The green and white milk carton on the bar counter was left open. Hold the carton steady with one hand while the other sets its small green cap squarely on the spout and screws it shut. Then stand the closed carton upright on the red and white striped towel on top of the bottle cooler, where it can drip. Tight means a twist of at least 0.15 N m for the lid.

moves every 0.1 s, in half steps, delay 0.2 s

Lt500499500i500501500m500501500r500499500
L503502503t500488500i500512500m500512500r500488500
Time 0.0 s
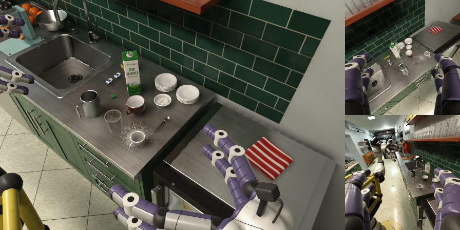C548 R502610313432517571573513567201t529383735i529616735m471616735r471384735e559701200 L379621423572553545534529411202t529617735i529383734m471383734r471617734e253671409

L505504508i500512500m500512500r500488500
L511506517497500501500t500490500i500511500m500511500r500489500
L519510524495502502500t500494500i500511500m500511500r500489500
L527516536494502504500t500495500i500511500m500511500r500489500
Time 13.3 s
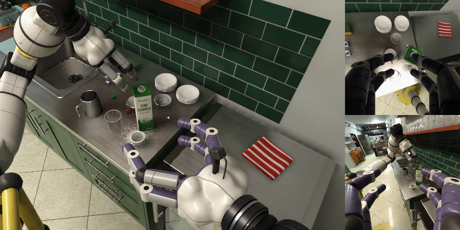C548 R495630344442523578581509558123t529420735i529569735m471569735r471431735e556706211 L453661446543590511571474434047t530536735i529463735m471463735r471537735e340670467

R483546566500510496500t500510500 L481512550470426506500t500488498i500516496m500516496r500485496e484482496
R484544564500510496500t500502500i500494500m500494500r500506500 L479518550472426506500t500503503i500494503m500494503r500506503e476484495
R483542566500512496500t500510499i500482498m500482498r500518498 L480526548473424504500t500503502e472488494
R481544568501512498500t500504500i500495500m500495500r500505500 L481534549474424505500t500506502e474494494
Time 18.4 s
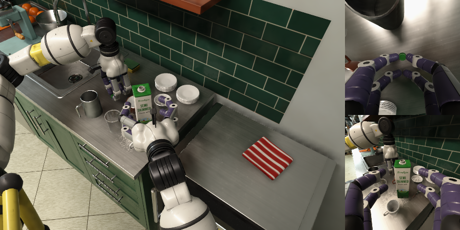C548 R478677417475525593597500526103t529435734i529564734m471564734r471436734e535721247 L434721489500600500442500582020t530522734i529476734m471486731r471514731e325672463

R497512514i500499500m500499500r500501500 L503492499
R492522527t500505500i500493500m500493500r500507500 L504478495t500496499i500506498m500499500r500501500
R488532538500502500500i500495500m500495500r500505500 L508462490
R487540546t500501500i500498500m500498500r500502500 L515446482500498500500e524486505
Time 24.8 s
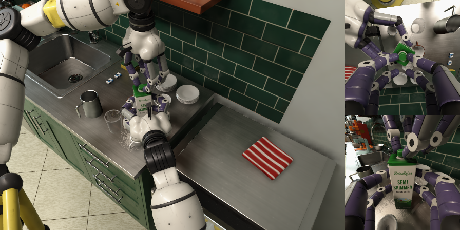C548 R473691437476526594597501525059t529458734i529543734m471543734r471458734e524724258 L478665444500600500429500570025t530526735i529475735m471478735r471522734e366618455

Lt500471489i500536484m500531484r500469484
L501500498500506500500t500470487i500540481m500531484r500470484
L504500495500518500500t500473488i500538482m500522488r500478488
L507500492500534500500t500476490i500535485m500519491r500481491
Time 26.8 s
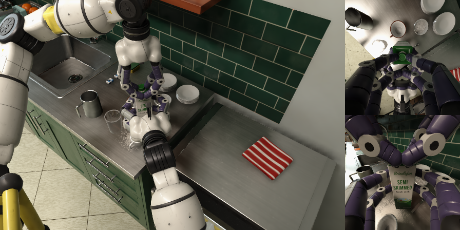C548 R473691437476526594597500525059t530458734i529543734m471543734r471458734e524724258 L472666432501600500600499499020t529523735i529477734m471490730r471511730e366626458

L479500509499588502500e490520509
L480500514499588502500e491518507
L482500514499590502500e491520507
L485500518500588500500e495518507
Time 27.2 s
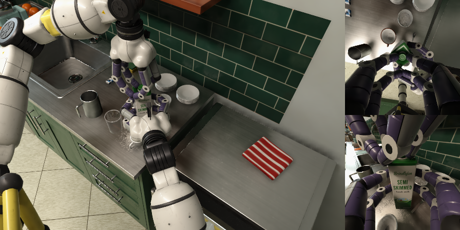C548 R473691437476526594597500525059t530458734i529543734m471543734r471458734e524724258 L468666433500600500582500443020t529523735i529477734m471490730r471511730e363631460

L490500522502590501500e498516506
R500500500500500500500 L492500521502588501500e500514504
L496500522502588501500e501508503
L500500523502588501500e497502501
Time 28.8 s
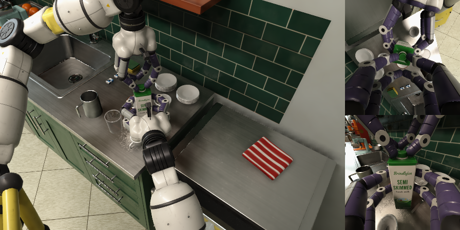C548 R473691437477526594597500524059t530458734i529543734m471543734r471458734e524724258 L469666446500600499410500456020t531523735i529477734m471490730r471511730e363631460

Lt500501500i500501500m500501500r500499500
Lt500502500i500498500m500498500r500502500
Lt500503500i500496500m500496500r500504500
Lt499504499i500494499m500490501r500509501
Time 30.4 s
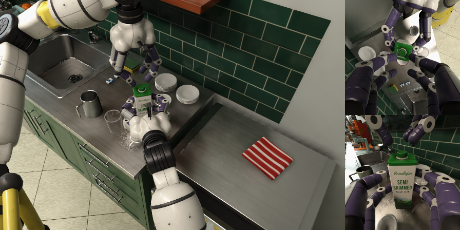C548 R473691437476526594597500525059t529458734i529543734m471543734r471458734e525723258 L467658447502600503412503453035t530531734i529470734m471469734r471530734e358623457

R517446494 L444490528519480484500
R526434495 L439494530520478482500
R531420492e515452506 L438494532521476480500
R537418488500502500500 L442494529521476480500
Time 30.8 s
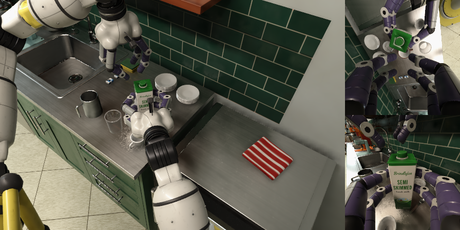C548 R476682436476526594597500525059t529458734i529543734m471543734r471458734e527717259 L458654454512598517420520443035t530531734i529470734m471469734r471531734e343628458

R546420486500504500500 L444496530518478481500
R558432484500508500500 L449496527515482482500
R567440481503510499500 L457496522512484485500
R575454477503514499500 L468498516510488491500
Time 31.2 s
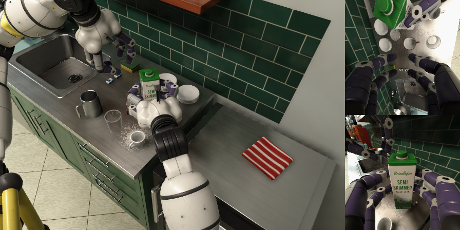C548 R484666434478526594597500523059t529458734i529543734m471543734r471458734e532706259 L446652461523591534435541435035t530531734i529470734m471469734r471531734e329641459

R585466475502518501500e522490476 L481500510506492496500
R594476472500522500500e521498474 L489500506503496499500
R599488470500526500500
R601494470503526499500
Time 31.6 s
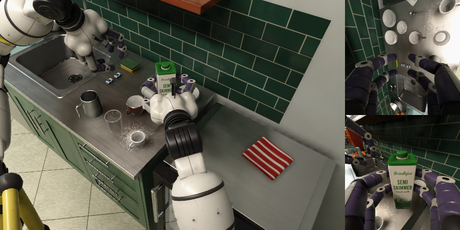C548 R501657429488526596599501512059t529458734i529543734m471543734r471458734e537703254 L440652464528587542444550434035t530531734i529470734m471469734r471531734e325646460

R603500471503526499500
R603506471500526500500
R599510470500524500500
R597514471500522500500t500527492e513516471
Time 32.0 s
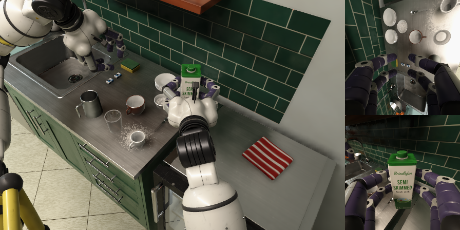C548 R524657422506526596600500494059t529458734i529543734m471543734r471458734e541704247 L440652465527587542444550434035t530531734i529470734m471469734r471531734e325646460

R596520473500518500500e511520472
R594526474501516498500
R594534474501514498500
R589538474500512500500
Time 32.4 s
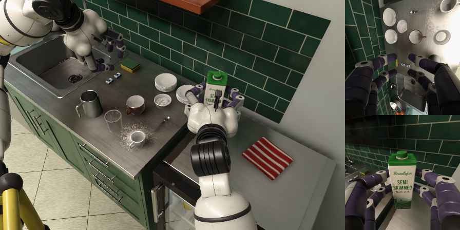C548 R545660416519526595598501480059t529458734i529543734m471543734r471458734e544707240 L440652465527587542444550434035t530531734i529470734m471469734r471531734e325646460

R587540475500510500500
R589542474500508500500
R590544472500508500500
R590540472500508500500e506526468
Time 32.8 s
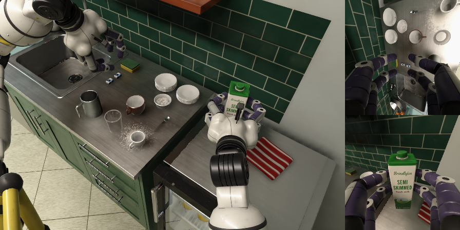C548 R564669411526526593596500473059t529458734i529543734m471543734r471458734e547711232 L440652465527587542444550434035t530531734i529470734m471469734r471531734e325646460

R587540475501508498500e504524472
R585542475500508500500
R584540476500510500500
R580536477500510500500
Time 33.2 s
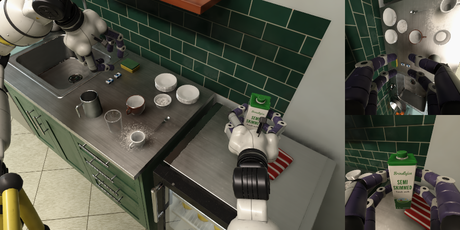C548 R583678405531526592595500468059t529458734i529543734m471543734r471458734e548715226 L440652465527587542444550434035t530531734i529470734m471469734r471531734e325646460

R568532479
R557526481500506500500
R544520485500506500500
R531514491
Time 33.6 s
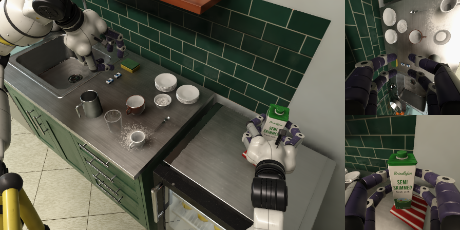C548 R600686401535526590593500464059t529458734i529543734m471543734r471458734e549717221 L440652465527587542444550434035t530531734i529470734m471469734r471531734e325646460

R522510493501504498500
R512504496
R503500497
hold
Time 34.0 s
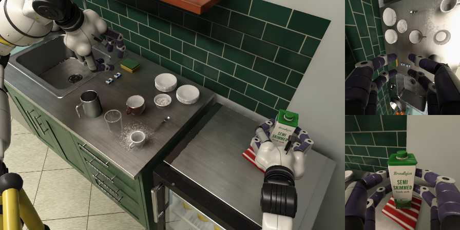C548 R606690399537526589592500462059t529458734i529543734m471543734r471458734e549718220 L440652465527587542444549434035t530531734i529470734m471469734r471531734e325646460

hold
hold
R497502501
R498508499
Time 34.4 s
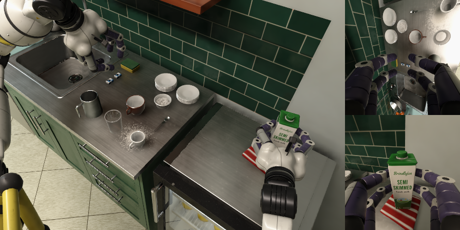C548 R606689398537526589592500461059t529458734i529543734m471543734r471458734e549718220 L440652465527587542444549434035t530531734i529470734m471469734r471531734e325646460

R498514499
R500518500
R498516499
R500512500
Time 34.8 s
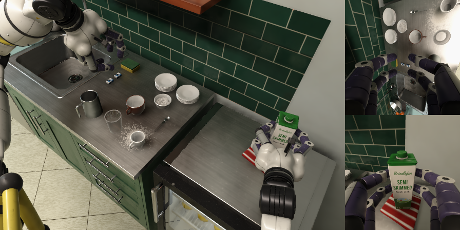C548 R606692398538526589592500461059t529458734i529543734m471543734r471458734e549720220 L440652465527587542444549434035t530531734i529470734m471469734r471531734e325646460

R500506500
R500504500
R498502499
hold
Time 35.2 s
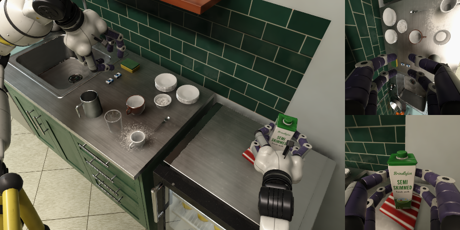C548 R606695399537526589592500461059t529458734i529543734m471543734r471458734e549721219 L440652465527587542444549434035t530531734i529470734m471469734r471531734e325646460

hold
hold
R500500500
R500502500
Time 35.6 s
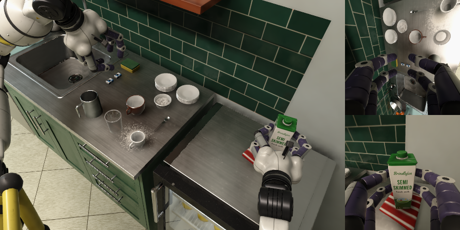C548 R606695399538526589592500461059t529458734i529543734m471543734r471458734e548721219 L440652465527587542444549434035t530531734i529470734m471469734r471531734e325646460

R500504500
hold
R500506500
hold
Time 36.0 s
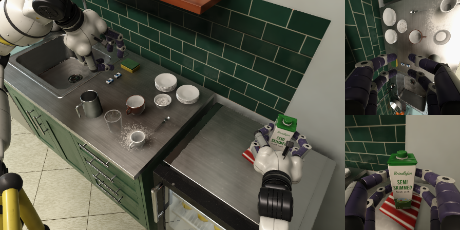C548 R606695399537525589592500461059t530458734i529543734m471543734r471458734e548722219 L440652465527587542444550434035t530531734i529470734m471469734r471531734e325646460

hold
Rt500514496i500479494m500479494r500521494
Rt499500500i500499500m500499500r500501500
Rt500498500i500502500m500502500r500498500
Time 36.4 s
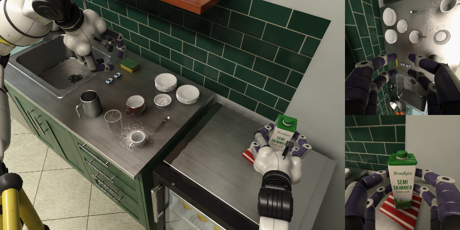C548 R606695399538525589592500461059t530458734i529543734m471543734r471458734e548722219 L440652465527587542444550434035t530531734i529470734m471469734r471531734e325646460

Rt500496500i500503500m500503500r500496500
Rt500492500i500507500m500507500r500492500
Rt500491500i500508500m500508500r500491500
Rt500494500i500506500m500506500r500494500
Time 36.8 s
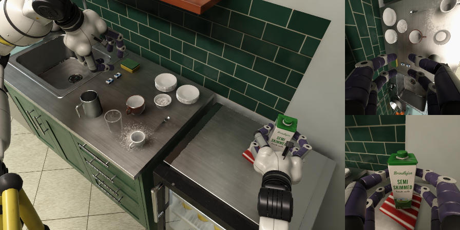C548 R606695399538526589592500461067t529454734i529547734m471547734r471454734e548722219 L440652465527587542444550434035t530531734i529470734m471469734r471531734e325646460

Rt500498500i500502500m500502500
R499500497t500491500i500510500m500509500r500490500
R497498492m500509501r500491501
R494494483
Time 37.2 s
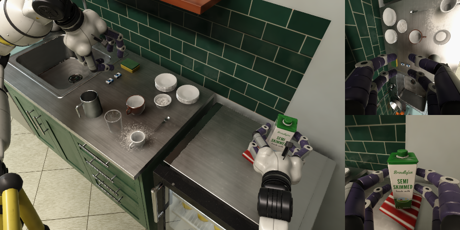C548 R606696399537526589592500461081t529447734i529553734m471553734r471447734e548722219 L440652465527587542444550434035t530531734i529470734m471469734r471531734e325646460

R490490475
R485486466497500501500m500501500r500499500
R482480457
R479468449492498503500e515486467
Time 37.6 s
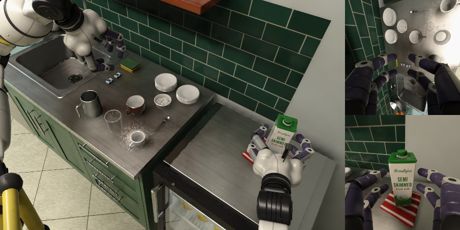C548 R604694395538525589592500461098t529438734i529562734m471562735r471438735e549723215 L440652465527587542444549434035t530531734i529470734m471469734r471531734e325646460

R477458444487498506500
R477444444479498509500
R476436446474500512500
R481434450472498511500
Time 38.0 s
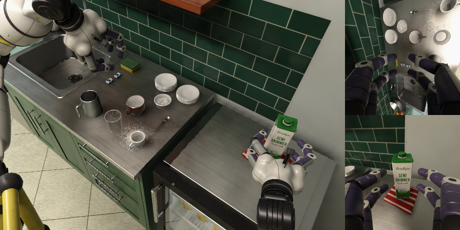C548 R600688383537531587592500461098t529438734i529562734m471562735r471438735e553718208 L440652465527587542444550434035t530531734i529470734m471469734r471531734e325646460

R482442457474498512500
R488458470479498509500
R493472480484500507500
R495484490490500505500
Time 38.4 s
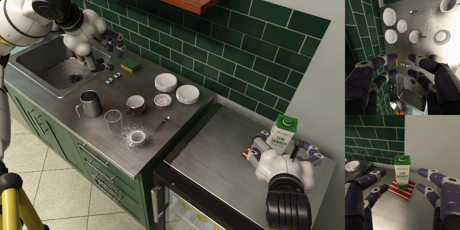C548 R595676373534547581592500461098t529438734i529562734m471562735r471438735e558701208 L440652465527587542444550434035t530531734i529470734m471469734r471531734e325646460

hold
hold
hold
hold
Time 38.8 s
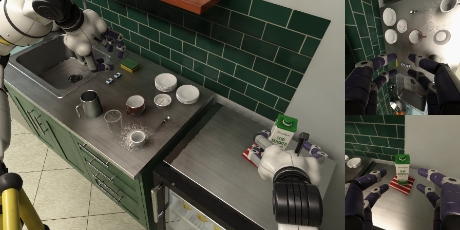C548 R594673371533553578592500461098t529438734i529562734m471562735r471438735e558697209 L440652465527587542444550434035t530531734i529470734m471469734r471531734e325646460

hold
hold
hold
hold
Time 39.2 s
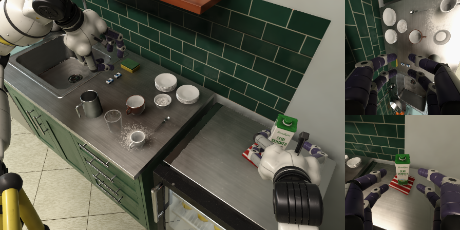C548 R594673371533553578592500461098t529438734i529562734m471562735r471438735e558697209 L440652465527587542444549434035t530531734i529470734m471469734r471531734e325646460

hold
hold
hold
hold
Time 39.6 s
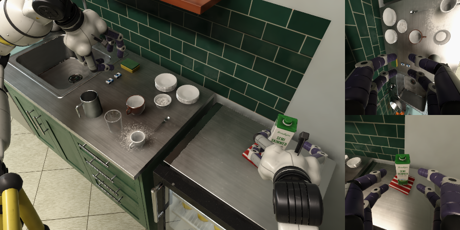C548 R594673371533553578592500461098t529438734i529562734m471562735r471438735e558697209 L440652465527587542444550434035t530531734i529470734m471469734r471531734e325646460

hold
hold
hold
R501500498
done
